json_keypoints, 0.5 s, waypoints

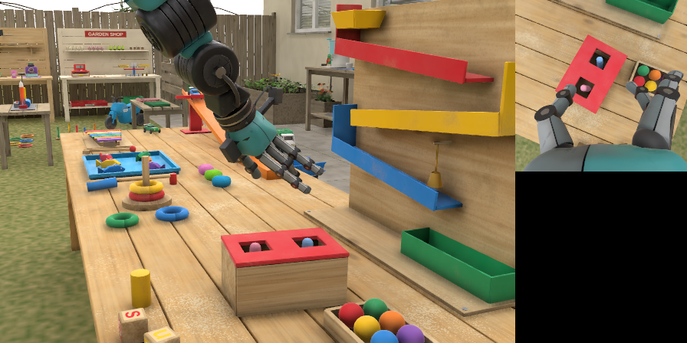R 692 84 238, 56 23 -80, 42 -91 3, 69, tips 0 -43 122, 19 83 111, 0 41 124, -19 83 111. Camera 357 -718 446, 35 91 -23, 93 -36 0
{"arm": {"points": [625.7, 56.1, 333.4, 673.5, 124.4, 236.2, 711.3, 43.7, 239.0], "thumb": [0.0, -42.9, 121.9], "index": [19.3, 83.2, 111.2], "middle": [0.0, 41.1, 123.5], "ring": [-19.3, 83.2, 111.2]}}

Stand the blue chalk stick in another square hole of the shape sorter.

{"done": true}
